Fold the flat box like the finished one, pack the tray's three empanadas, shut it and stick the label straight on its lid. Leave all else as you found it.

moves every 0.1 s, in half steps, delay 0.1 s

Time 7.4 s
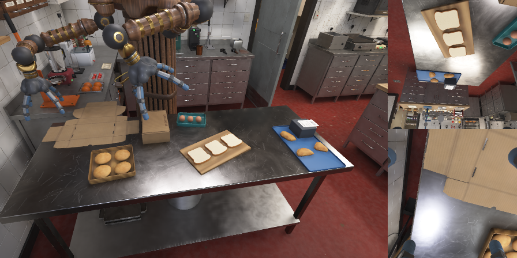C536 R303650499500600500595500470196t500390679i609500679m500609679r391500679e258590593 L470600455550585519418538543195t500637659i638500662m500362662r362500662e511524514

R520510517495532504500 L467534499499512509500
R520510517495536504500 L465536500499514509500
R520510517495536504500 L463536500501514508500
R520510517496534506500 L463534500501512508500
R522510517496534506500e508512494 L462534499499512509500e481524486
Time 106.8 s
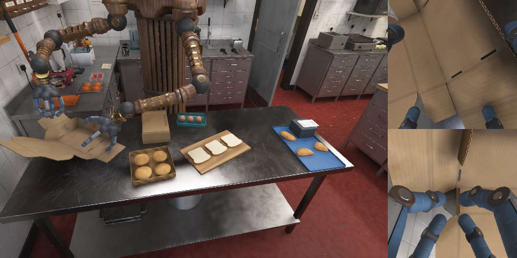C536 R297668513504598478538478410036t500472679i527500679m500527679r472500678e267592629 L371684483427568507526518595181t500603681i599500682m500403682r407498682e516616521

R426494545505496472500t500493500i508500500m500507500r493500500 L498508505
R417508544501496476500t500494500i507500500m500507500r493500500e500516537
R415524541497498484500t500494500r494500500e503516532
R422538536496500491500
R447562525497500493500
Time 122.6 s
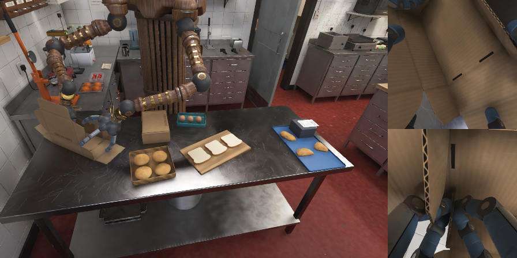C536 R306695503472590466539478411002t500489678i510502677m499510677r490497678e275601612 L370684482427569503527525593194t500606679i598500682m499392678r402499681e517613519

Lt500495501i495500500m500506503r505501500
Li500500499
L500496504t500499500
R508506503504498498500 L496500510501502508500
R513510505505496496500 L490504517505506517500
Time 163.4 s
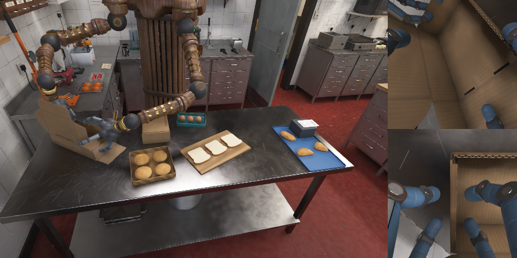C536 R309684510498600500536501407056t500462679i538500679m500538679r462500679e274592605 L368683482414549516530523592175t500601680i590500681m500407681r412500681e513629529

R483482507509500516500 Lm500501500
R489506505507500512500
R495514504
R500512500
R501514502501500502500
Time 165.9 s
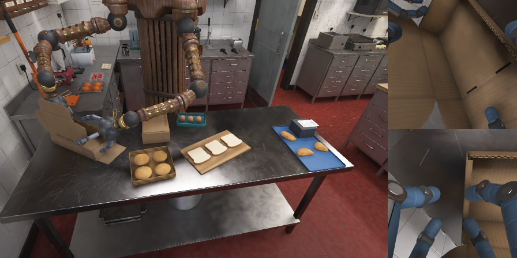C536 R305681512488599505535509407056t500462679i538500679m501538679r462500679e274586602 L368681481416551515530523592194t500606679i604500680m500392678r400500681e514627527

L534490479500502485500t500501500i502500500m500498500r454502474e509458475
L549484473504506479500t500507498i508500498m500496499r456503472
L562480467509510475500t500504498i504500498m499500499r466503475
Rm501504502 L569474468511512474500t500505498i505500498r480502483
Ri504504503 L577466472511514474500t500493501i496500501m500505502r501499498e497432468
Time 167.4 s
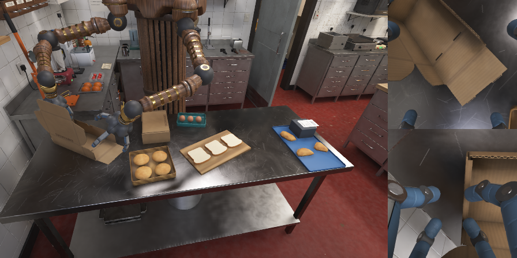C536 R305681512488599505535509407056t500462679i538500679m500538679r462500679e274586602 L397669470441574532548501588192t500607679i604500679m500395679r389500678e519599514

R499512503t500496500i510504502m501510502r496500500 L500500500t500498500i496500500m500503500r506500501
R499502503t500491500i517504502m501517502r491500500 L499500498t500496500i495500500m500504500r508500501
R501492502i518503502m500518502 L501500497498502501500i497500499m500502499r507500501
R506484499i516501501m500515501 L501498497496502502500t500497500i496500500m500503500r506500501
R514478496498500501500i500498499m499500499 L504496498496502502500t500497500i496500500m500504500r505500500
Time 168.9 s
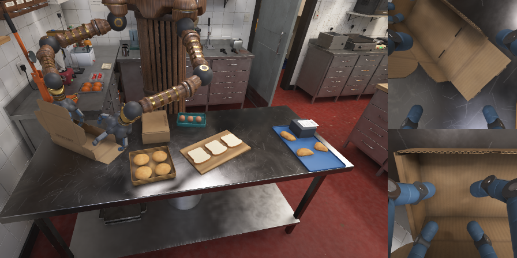C536 R326682501500600500535500406074t500453679i548500679m500547679r453500679e280591593 L397669467440574531552506585157t500590679i584500679m500413679r411500679e518600513

R503538501 L502498499498502501500t500496500i495500500m500505500r505500500
R501540502 L500498500498502501500t500496500i495500500m500505500r505500500
R503540501 L500498500498502501500t500496500i495500500m500505500r505500500
R502538504 L500498500498502501500t500496500i495500500m500505500r505500500
R497536508e509516496 L498498501t500496500i495500500m500505500r505500500
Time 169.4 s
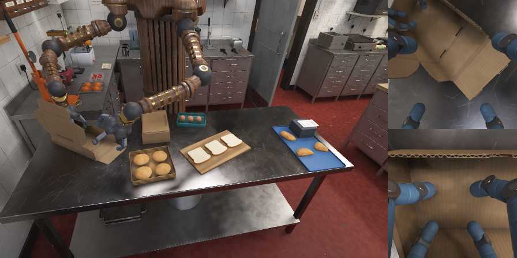C536 R327693500500600500535500407074t500453679i547500679m500547679r453500679e282597592 L397668466440574531554508584144t500584679i577500679m500420679r418500679e517600513

R491530510500498500500 L493498505498500501500t500496500i495500500m500505500r505500500
R480520519500496500500 L483498516496500502500t500496500i495500500m500505500r505500500
R471512528500494500500 L473498524t500496500i495500500m500505500r505500500
R466504532498494501500 L468498527t500496500i495500500m500505500r505500500e481500495
R466500532499494498500 L466498528498500501500t500496500i495500500m500505500r505500500e480498493
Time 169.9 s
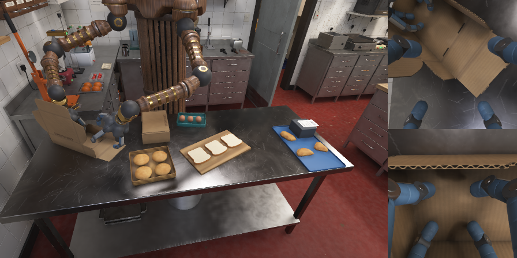C536 R322699505500600500539500408074t500453679i547500679m500547679r453500679e281600596 L392668469440574530554510584131t500578679i570500679m500427679r426500679e516601513

R466500532499494498500 L466498528t500496500i495500500m500505500r505500500e479502496
R465500530500494500500 L468498527499500503500t500495500i495500500m500505500r505500500e480506498
R466500528501494502500 L469498524497502503500t500495500i495500500m500505500r505500500e480504498
R470502521500494500500 L474496522t500495500i495500500m500505500r505500500
R483510507500496500500 L485496511496502502500t500495500i495500500m500505500r505500500
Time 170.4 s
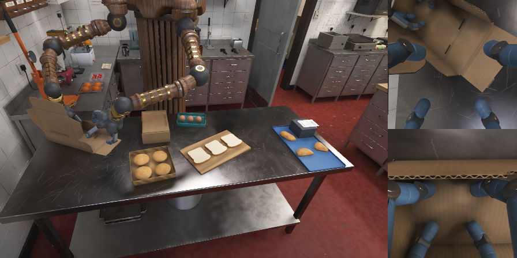C536 R312700513500600500544500410074t500453679i547500679m500547679r453500679e276598606 L383668476439573530555512583117t500571679i563500679m500434679r433500679e513600513

R496520495 L498498501496502502500t500495500i495500500m500505500r505500500
R501528493i499500500 L504498498t500495500i495500500m500505500r505500500
R502536495 Lt500495500i495500500m500505500r505500500
R501538497i498502500m499499500r501502500 Lt500495500i495500500m500505500r505500500
Rt500505499i493502499m499494499r506502499 Lt500495500i495500500m500505500r505500500
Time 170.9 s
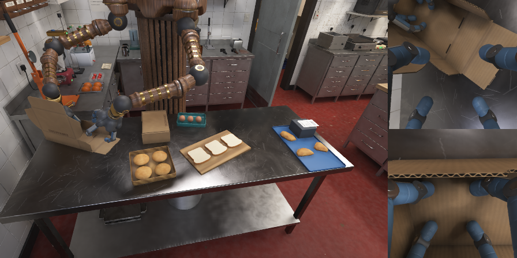C536 R310701513500600500545500411074t500452679i548498678m501545678r454498678e277599606 L382668477439573529555514582103t500563679i556500679m500441679r440500679e511600512

Rt500510497i487502497m499488497r512502497 Lt500495500i495500500m500505500r505500500
Rt500515495i480502494m499481494r519502494 Lt500495500i495500500m500505500r505500500
Rt500517495i481501494m500482494r517501494 Lt500495500i495500500m500505500r505500500
Rt500513497i490500497m500490497r509500497 Lt500495500i495500500m500505500r505500500
Rt500498503i516500506m500517506r483500506 L498498501t500494500i495500500m500505500r505500500
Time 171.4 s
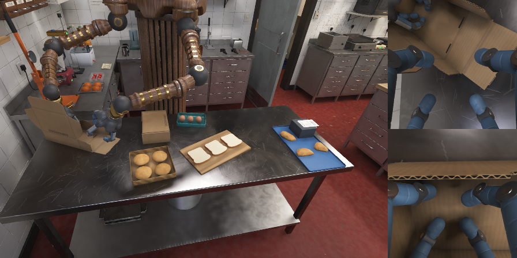C536 R310702513498600504544505410052t500456676i529500672m500527672r472500672e277599604 L382668476439573529555514582087t500555679i548500679m500448679r447500679e511601512

Rt500497504m500520507 L497498499t500495500i495500500m500505500r505500500
Ri518500506m500521507 Lt500495500i495500500m500505500r505500500
Rt500499503i517501505m500519506r485501505 Lt500495500i495500500m500505500r505500500
Ri516501505m500519506r486501505 Lt500495500i495500500m500505500r505500500
Rt500500503i516501505m500520506r485501505 Lt500495500i495500500m500505500r505500500
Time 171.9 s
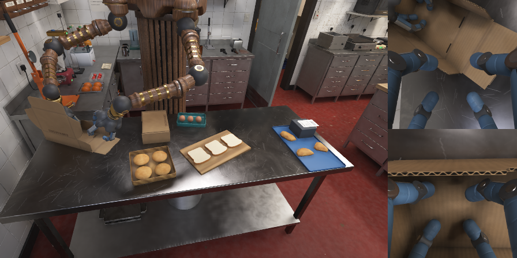C536 R310701513498600503544504411066t500452678i540499676m500538675r460500676e277599603 L382668476439573529555514582072t500547679i541500679m500455679r454500679e511600512

Ri515501504m500520506r485501504 L498500501t500495500i495500500m500505500r505500500
Ri515501504m500519506r485501504 Lt500495500i495500500m500505500r505500500
Rt500500501i514501504m500519505r486500503 Lt500495500i495500500m500505500r505500500
Lt500495500i495500500m500505500r505500500
Rm500518505r489500503 Lt500495500i495500500m500506500r505500500
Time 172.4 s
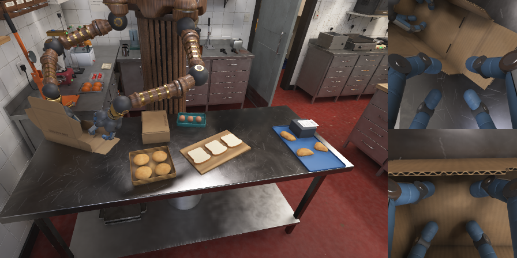C536 R310701513499600502544502410073t500452680i547500678m500545678r452500678e277599604 L382668476439573529555514582057t500539679i534500679m500463679r461500679e511600512

Rt500501500m500517505 Lt500495500i495500500m500506500r505500500
Rr492500503 Lt500495500i495500500m500506500r505500500
Rt500502500m500516505 L501504493495504504500t500495500i494500500m500506500r505500500
Rt500502500i508502503r493500503 L504508485488508507500t500495500i494500500m500506500r505500500
L508510479484510509500t500495500i494500500m500506500r505500500
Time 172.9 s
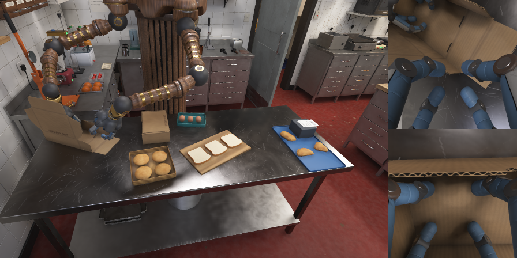C536 R310701512500600500544500410077t500452680i550500679m500548679r451500679e277599605 L382668475438573528557517581041t500531679i526500679m500471679r468500679e511601513

Ri506502503r494500503 L509512476485512511500t500495500i494500500m500506500r505500500
Rt500503500i505501503m500514504 L509514476485514511500t500495500i494500500m500506500r506500500
Rt500503499i504501502m500513503r495501502 L509514476483512512500t500495500i494500500m500506500r506500500
Ri503501502m500512503 L509512476482512510500t500495500i494500500m500506500r506500500
Rt500503499i502502502m500511503 L510512478482512510500t500495499i493500499m500507499r506500499
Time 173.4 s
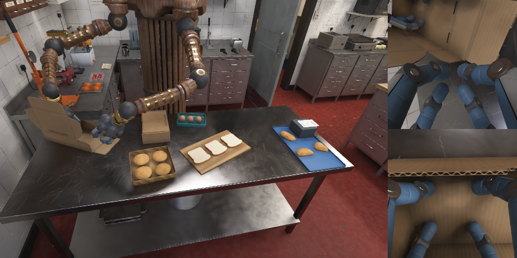C536 R310700512500600500545499411077t500453679i551500680m500550680r451499679e276599606 L385671469433570525563536569024t500523679i518500680m500479680r476500679e512607515

Ri500502502r495502502 L507512480483512512500t500495500i493500499m500507499r506500500e500514504
Rm499509503e510512487 L504516479485510511500t500495500i494500499m500506499r506500500
Ri499503501r496503502 L491522480487510510500t500496500i494500500m500505500r505500500
Ri498503501m499508502 L477530482489508511500t500495500i495500500m500505500r506500500
Ri497503501m499507502r497504502 L459538485495504509500t500495500i495500500m500506500r506500500
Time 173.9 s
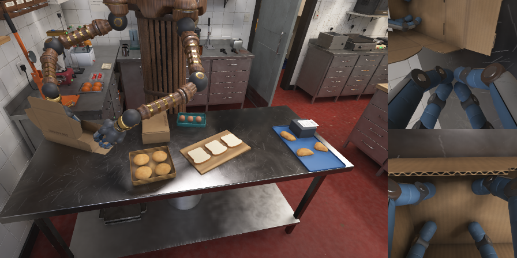C536 R310700512501600499545499411077t500454679i551499679m500550680r451498679e276599606 L385676463429566523565551555010t500516679i510501680m499487680r484500679e511611517

Ri496503501m499506502 L446544490499502507500t500495500m501507499r506500500
Rt500500499i495503501r498505502 L438544492501500508500t500494499r507500499
Ri494503501m499505502 L439546494501498508500t500493499r507499499
Rm499504502 L439544494501498508500t500492498
Rt500499501i493504501m499503502r499506502 L439544494501498506500t500494497i491500495m500511495r509500495e414506506
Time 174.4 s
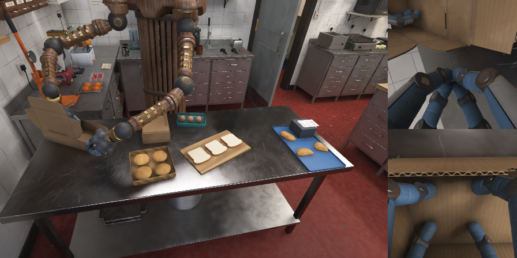C536 R310701512501600499545499411076t500454678i551499679m500550680r451498679e276599606 L370688460424560524562557554005t500512681i510500682m500488682r488500681e493619519

Ri492504501 L452534514494498502500t500493496r510500494
Ri491504501m500502502r500506502 L471518543486498497500t500494496r509500495
Ri490504500m499502501r500507502 L488504559479496492500m500510494r509500495
Rm499501500 L498494562476496489500i492501495m499510494e576496496
Ri489505499m499500500r501507501 L498492562475498487500m499509494e564474486
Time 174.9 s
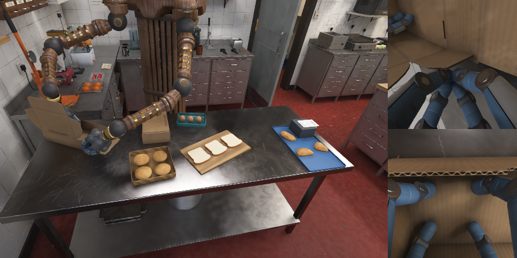C536 R310700512501600499545499411077t500454679i551499680m500550680r451498679e276599606 L361693469425564516562561548004t500512680i510500681m500489682r489500681e491622521

Ri489505499r502508501 L491494560473496483500e542454476
Ri488505499m500499500 L486494554472494481500t500494497m499509495e519438468
Rm500498500r503508501 L480492545472494481500r509501495e494440470
Ri489504499m500497500r503508501 L477492538474492481500i493501495
Rr503509501 L474492535472490481500t500495496r508501495
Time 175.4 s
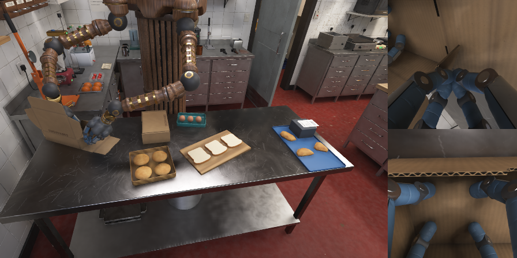C536 R310701512500600499545499411077t500454679i545501679m500550679r451499679e276599606 L359692483436577493570562535004t500512680i510500681m499488681r489500681e501610514

Rt500499500m499496500r504509501 L472494531470490480500i493501496
Ri497502500m499495500 L465494526470488480500t500495497m498508495
Ri499502500 L460496517471486482500r508500496
Ri501501500m499495500 L454498515470484485500t500495497i494500496r508500496
Rt500501501i503501501 L453498513470484485500m499507496e409508511
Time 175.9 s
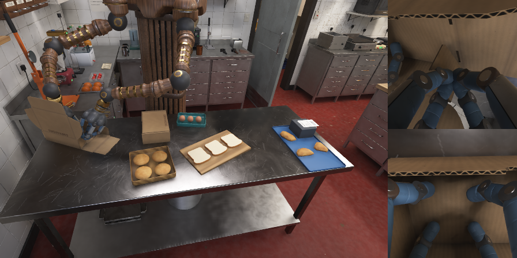C536 R311701512499600499545499410077t500452678i540502678m501549679r454502679e276599605 L350690490451580465577558526004t500513680i510501680m499489680r489501680e488609513

Ri504500501m498494500r500504501 L451498501473486488500e407500511
Ri506500501 L451498486478486490500i494500497m500507496
Rt500501501i507500501m498493500r499503501 L451500482483488490500i494499497
Ri508499502r499502501 L455500482483490492500r507501496
Ri507499502m497493500 L473500488490494496500t500495497
